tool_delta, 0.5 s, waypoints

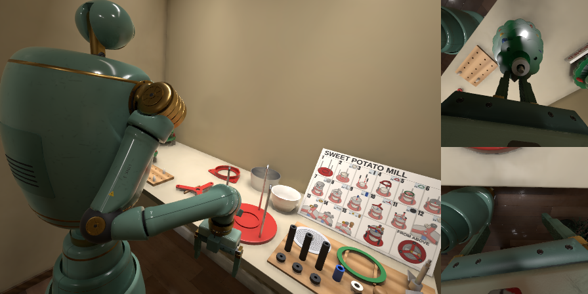R 44 509 473, 0 100 0, 91 0 -42, 110. L -372 300 1126, 0 100 -1, 8 1 100, 21. Base. Camera 508, 4 32 95, 99 -11 0

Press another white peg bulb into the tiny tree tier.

L497496466499500494500 B500500500
